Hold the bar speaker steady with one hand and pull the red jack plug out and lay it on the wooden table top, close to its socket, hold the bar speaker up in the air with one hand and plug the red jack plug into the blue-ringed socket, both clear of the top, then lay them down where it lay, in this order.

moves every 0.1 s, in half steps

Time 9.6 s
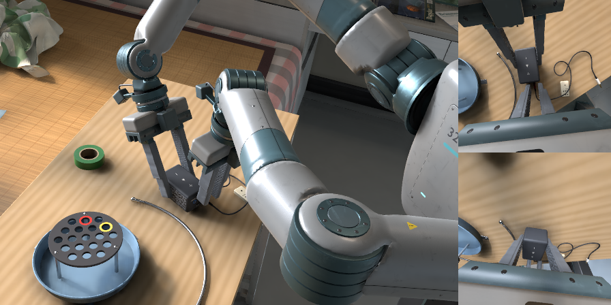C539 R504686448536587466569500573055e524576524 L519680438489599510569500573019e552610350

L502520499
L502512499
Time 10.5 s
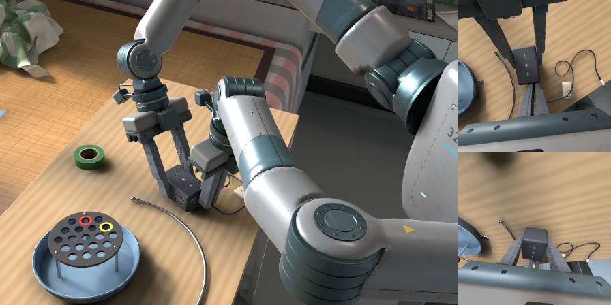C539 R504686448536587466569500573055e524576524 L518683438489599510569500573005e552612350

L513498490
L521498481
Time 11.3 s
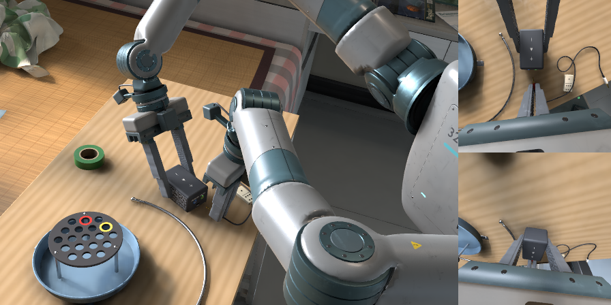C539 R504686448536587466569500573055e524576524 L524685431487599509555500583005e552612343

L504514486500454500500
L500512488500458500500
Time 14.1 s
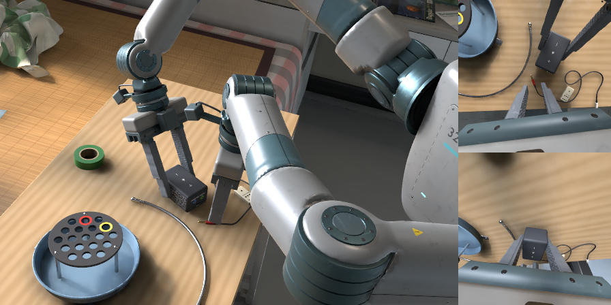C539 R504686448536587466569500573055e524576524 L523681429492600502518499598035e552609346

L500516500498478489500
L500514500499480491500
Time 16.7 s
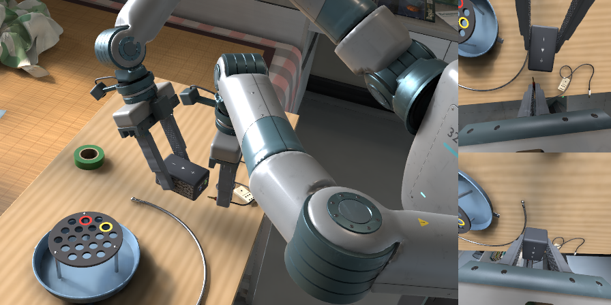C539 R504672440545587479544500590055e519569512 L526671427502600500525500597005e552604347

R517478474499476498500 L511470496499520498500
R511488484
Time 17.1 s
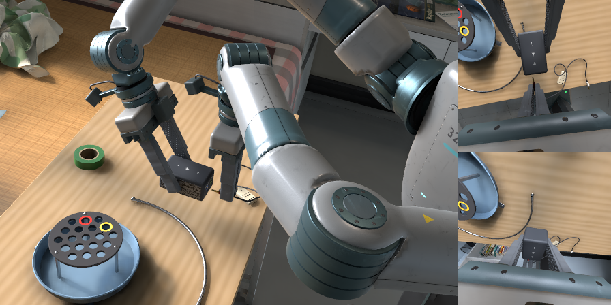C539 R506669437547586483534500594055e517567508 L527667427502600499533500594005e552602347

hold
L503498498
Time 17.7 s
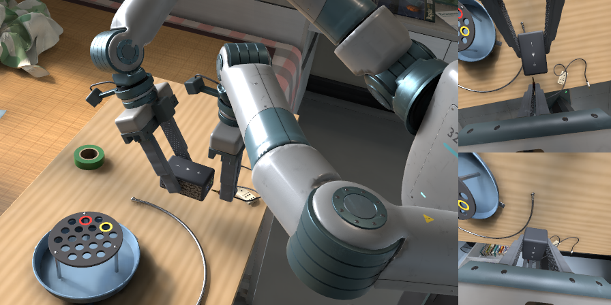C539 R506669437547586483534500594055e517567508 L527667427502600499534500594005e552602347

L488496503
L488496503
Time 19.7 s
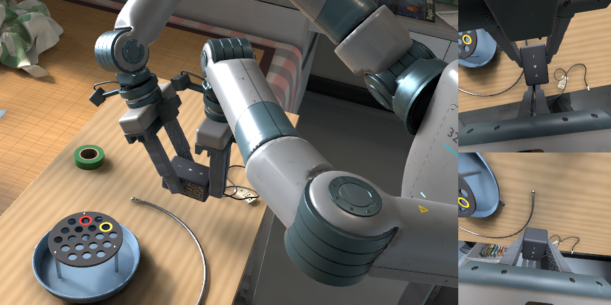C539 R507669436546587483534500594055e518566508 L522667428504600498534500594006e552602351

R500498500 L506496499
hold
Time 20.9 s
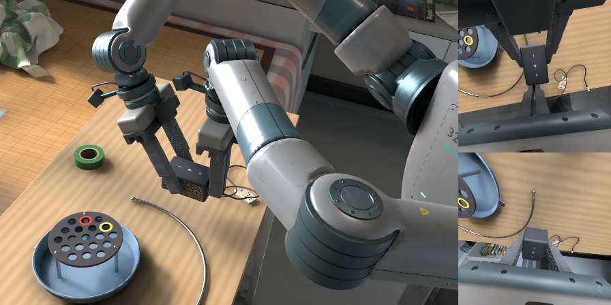C539 R507669436547586483534500594055e517567508 L522667428502600499534500594006e552602350

L504498500500500500516
hold
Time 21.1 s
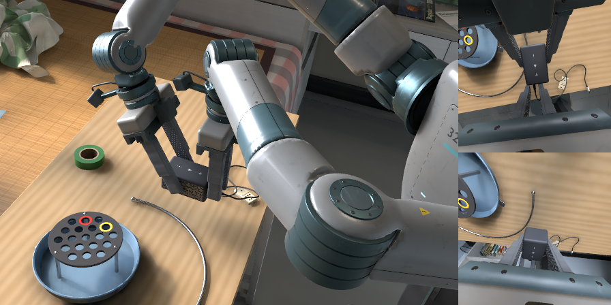C539 R507669436547587483534500594055e517567508 L522667428503600499534500594021e552602350

L503498498500500500516
L511486496
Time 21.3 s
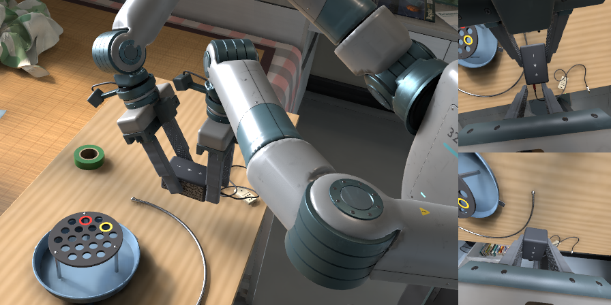C539 R507669436547587483533500594055e517567508 L522667428503600499534500594037e552602350

L524468490500500500516
R500496512500496500500 L540448474
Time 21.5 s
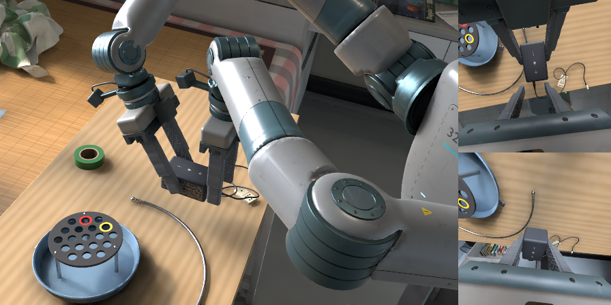C539 R506669436547587483533500594055e517567508 L523665428503600499534500594053e552601349

R498498532500486500500 L551434453500500500506
R491498559500474500500 L557430431
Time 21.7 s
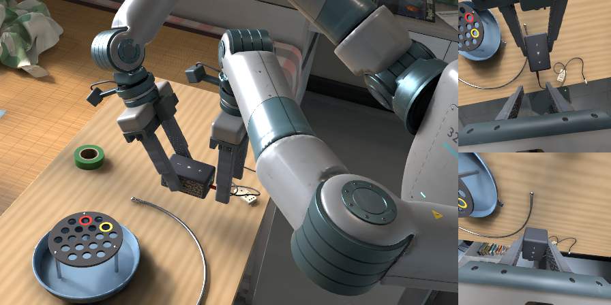C539 R506669438548587484531500595055e517567508 L527661425502600499534500594059e553598345

R485500581500464500500 L558434417
R479500598500456500500 L553444417
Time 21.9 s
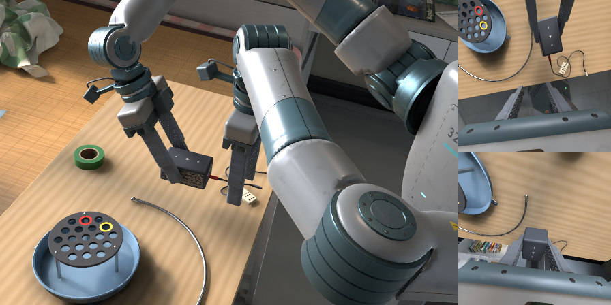C539 R505669446549587490520501598055e518569510 L532654417502600499534500594059e554595338

R476502609500452500500 L545456427
R475502615502450499500 L531468447
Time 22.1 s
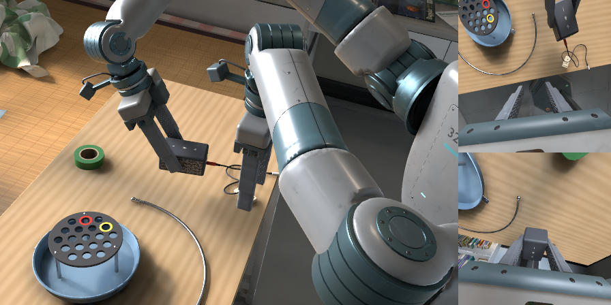C539 R503670452550587494510501600055e519571513 L535651412502600500534500594059e556593331

R474502617503450501500 L519482470
R474500617503450501500
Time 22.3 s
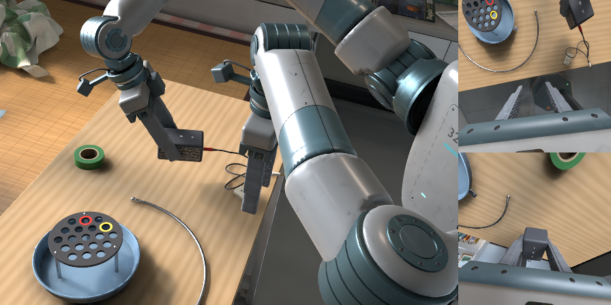C539 R501670462550587501496501600055e519572516 L537649409502600499534500594059e557592328

R474500617503448501500
R473500616500448500500
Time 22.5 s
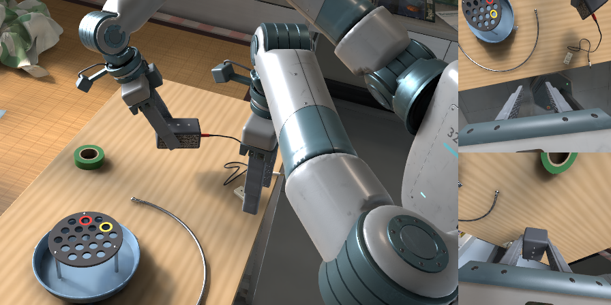C539 R498671473549587510478500598055e521574518 L537649409503600499534500594059e557592328

R473500616502448499500
R472500614502448499500
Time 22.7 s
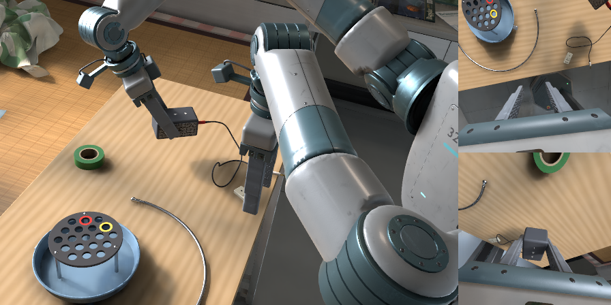C539 R496671480548587515468501595055e522575521 L537649409503600499534500594059e557592328

R472500614503448501500
R471502608501450502500
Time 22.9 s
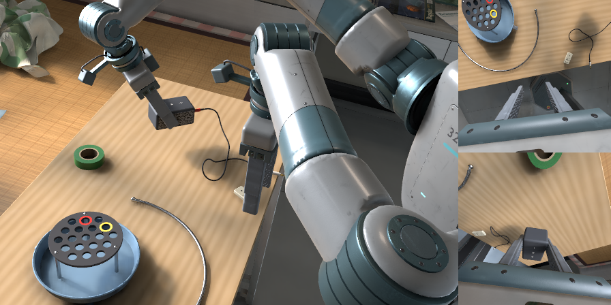C539 R493671489545587522455501589055e523577524 L537649409503600499534500594059e557592328

R471506601501454502500
R467514585501458502500
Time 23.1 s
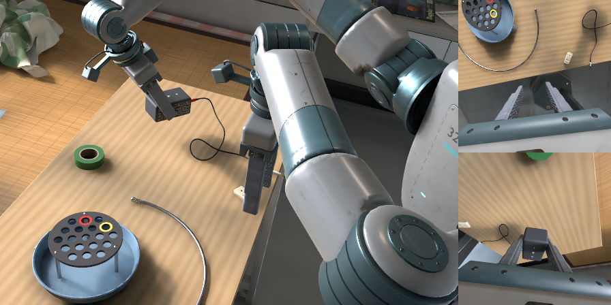C539 R490672500540587529441501581055e525578527 L537649409503600499534500594059e557592328

R463526571502460499500
R459536552503464501500
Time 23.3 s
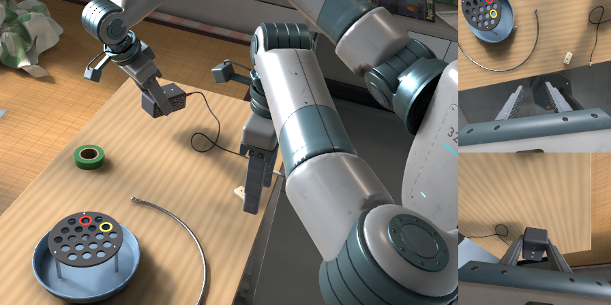C539 R487674505537587533433501574055e526580528 L537649409503600499534500594059e557592328

R458542539503468501500
R462542527501474502500
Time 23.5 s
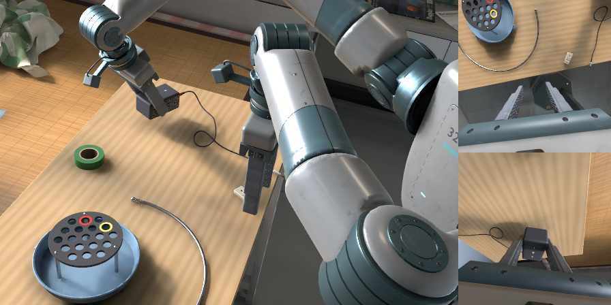C539 R484678508534586537427500568055e524581527 L537649409503600499534500594059e557592328

R472542519501480502500
R482536513
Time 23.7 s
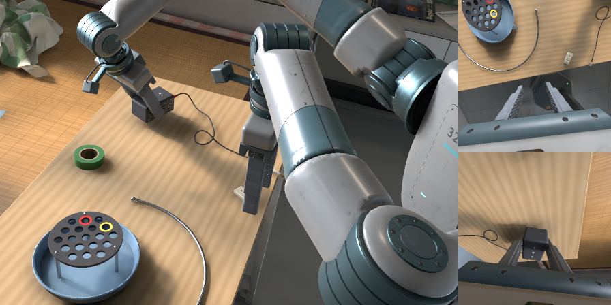C539 R481682510532586539423500564055e523582526 L537649409503600499534500594059e557592328

R491530508501492502500
R497518502
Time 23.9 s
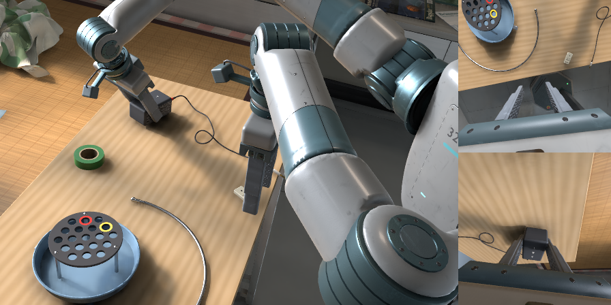C539 R480685511531586539422500562055e521583525 L537649409503600499534500594059e557592328

R502508499500498500500
hold
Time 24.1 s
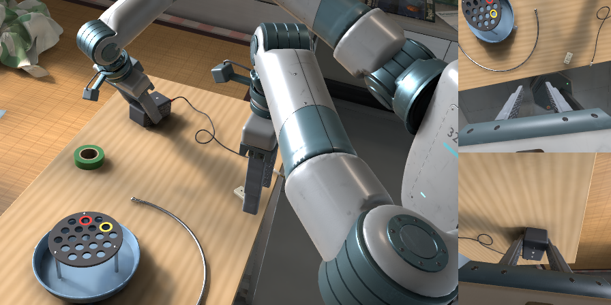C539 R480685511531586540421500562055e521584525 L537649409503600499534500594059e557592328

hold
hold
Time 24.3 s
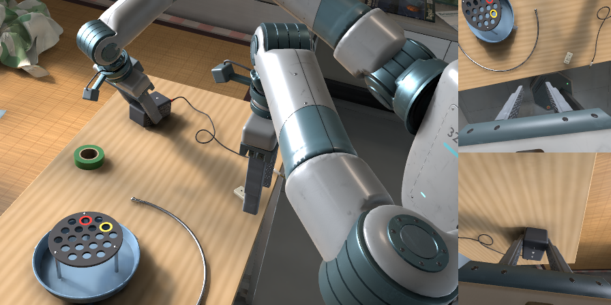C539 R480685511531586539421500562055e521584525 L537649409503600499534500594059e557592328

hold
hold
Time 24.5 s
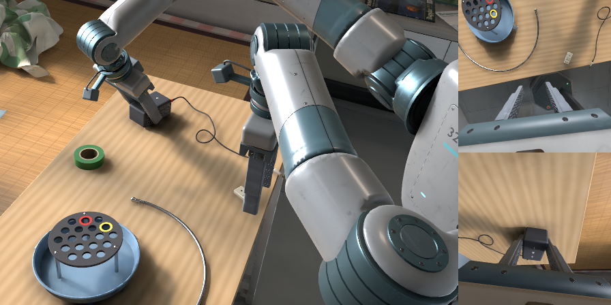C539 R480685511531586539421500562055e521584525 L537649409503600499534500594059e557592328

hold
hold
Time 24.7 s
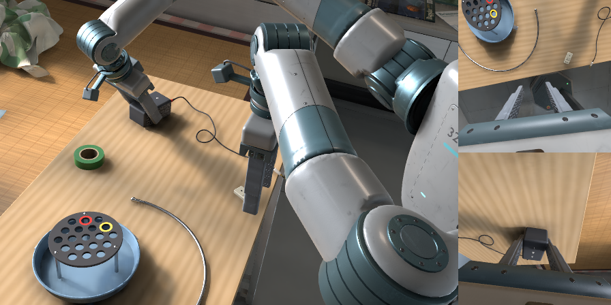C539 R480685511531586539421500562055e521584525 L537649409503600499534500594059e557592328

hold
hold
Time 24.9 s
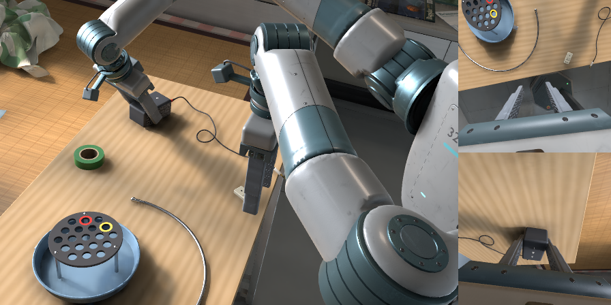C539 R480685511531586539421500562055e521584525 L537649409503600499534500594059e557592328

hold
R502500499500500500525
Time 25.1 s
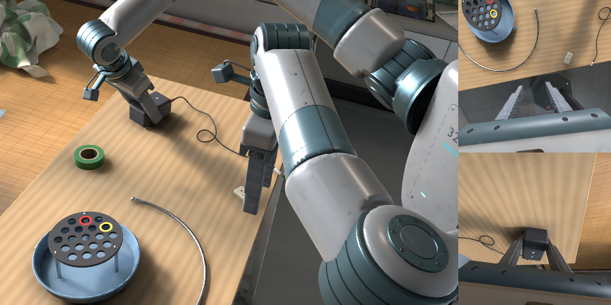C539 R480685511531586539421500562055e521584525 L537649409503600499534500594059e557592328

hold
hold
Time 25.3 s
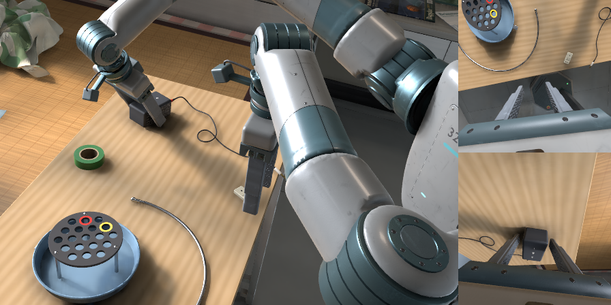C539 R480686510531586539421500562080e521584524 L537649409503600499534500594059e557592328

hold
R504486500501500502509
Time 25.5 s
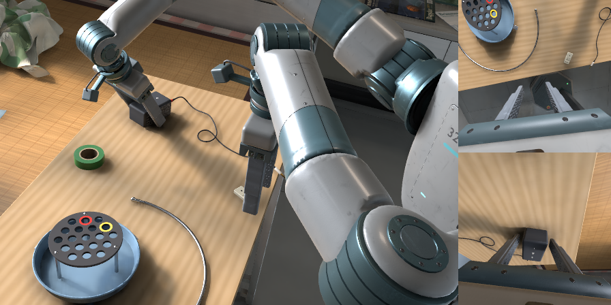C539 R480686510531586539421500562089e521584524 L537649409503600499534500594059e557592328

R503466498
R500438496500500500508
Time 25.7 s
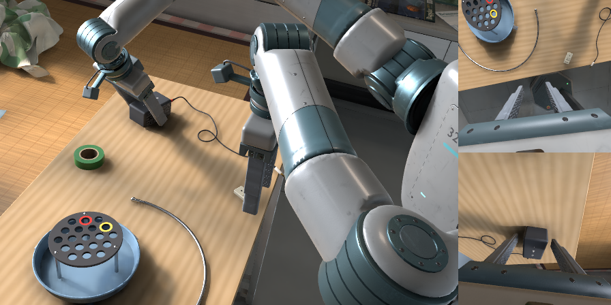C539 R480684510531586540421500562089e521583525 L537649409503600499534500594059e557592328

R499408494
R496388493500500500503
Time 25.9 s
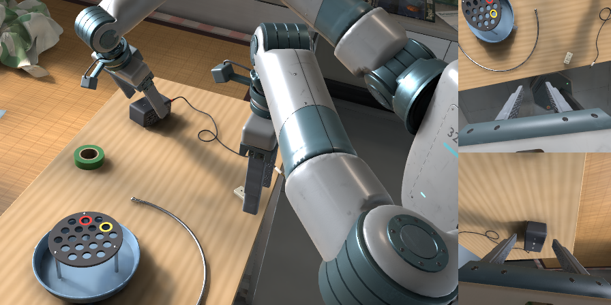C539 R480676510531587539421500562100e523581525 L537649409503600499534500594059e557592328

R498376492
R498380492
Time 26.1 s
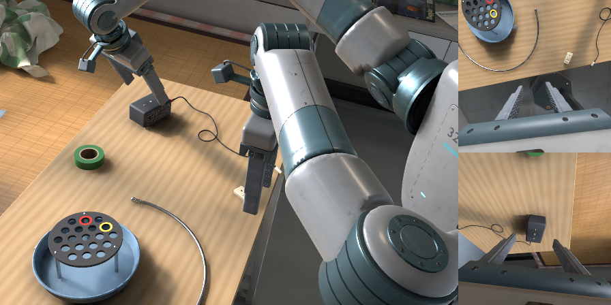C539 R479669509531587539421500562100e525577526 L537649409503600499534500594059e557592328

R499394494
R500420496 L502498499
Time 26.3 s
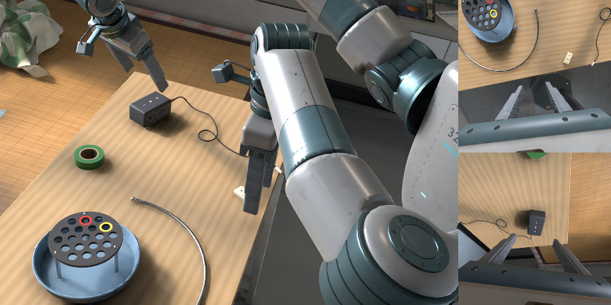C539 R479658509531587539421500562100e527574526 L537649409503600499534500594059e557592328

R501452497
hold
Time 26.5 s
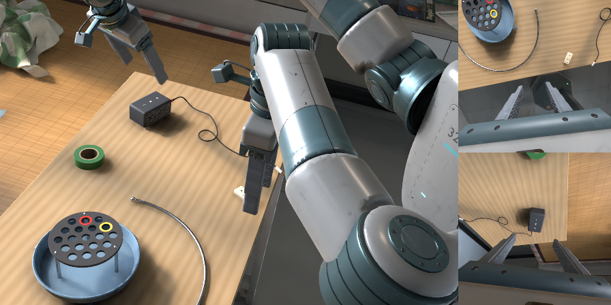C539 R479654509531587539421500562100e528571526 L537649409503600499534500594059e557592328

hold
hold
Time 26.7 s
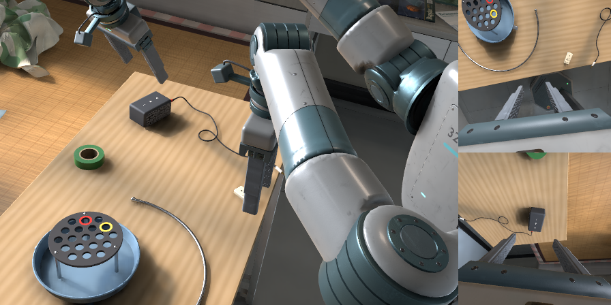C539 R479654509531587539421500562100e528571525 L537649409503600499534500594059e557592328

hold
hold
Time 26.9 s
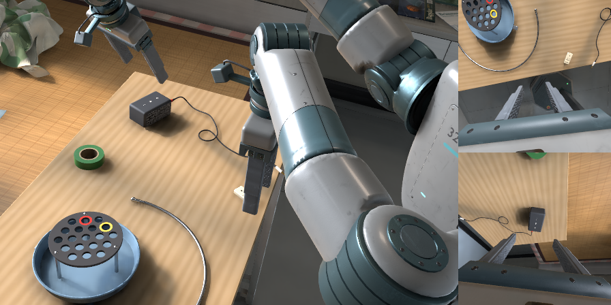C539 R479654509531586540421500562100e528571525 L537649409503600499534500594059e557592328

hold
hold
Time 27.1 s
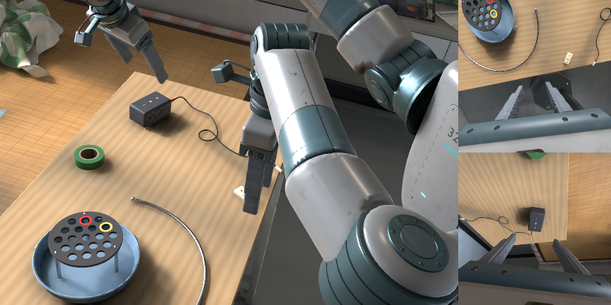C539 R479654509531586540421500562100e528571525 L537649409503600499534500594059e557592328

hold
hold
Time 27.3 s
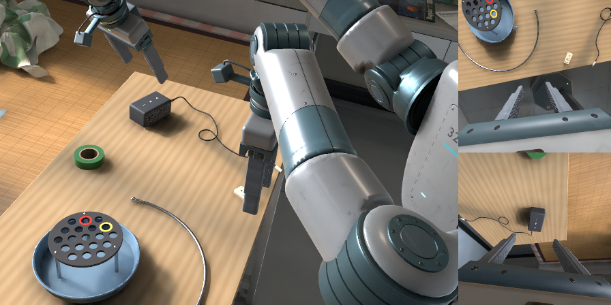C539 R479654509531586540421500562100e527571525 L537649409503600499534500594059e557592328

hold
hold
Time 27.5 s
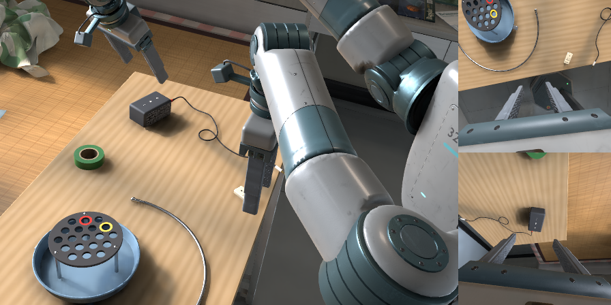C539 R479654509531586540421500562100e527571525 L537649409503600499534500594059e557592328

hold
hold
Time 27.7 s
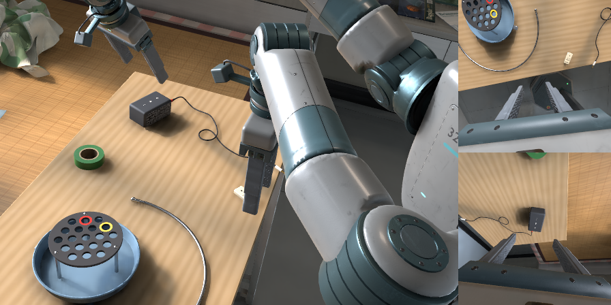C539 R479654509531586540421500562100e527571525 L537649409503600499534500594059e557592328

hold
hold
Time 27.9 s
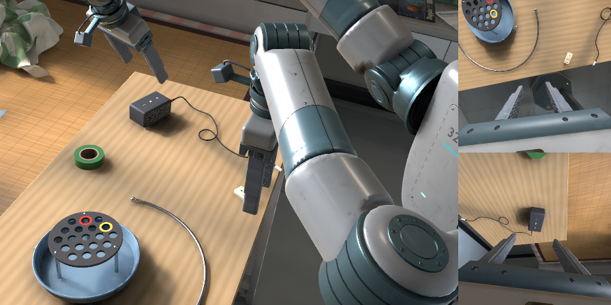C539 R479654509531586540421500562100e527571525 L537649409503600499534500594059e557592328

hold
hold
